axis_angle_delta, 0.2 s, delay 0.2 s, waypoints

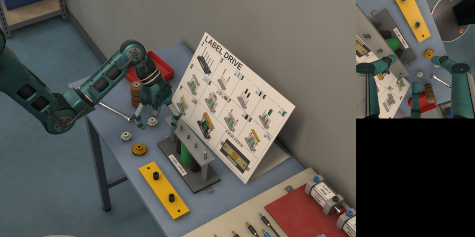R 483 -66 172, 0 -1 -100, -44 90 -1, 82, tips 0 -55 153, 41 24 153, -38 22 151. Base. Camera -37 -922 1263, 39 56 -74, 82 -57 1

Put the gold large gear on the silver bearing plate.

position: -1.8 2.1 -2.7; rotation: -0.06 1.00 0.04 0.8; gripper: 6.3; thumb: 0.0 0.9 0.0; index: -1.0 -0.6 -1.2; middle: 1.0 -0.6 -1.3
base: 0.0 0.0 0.0
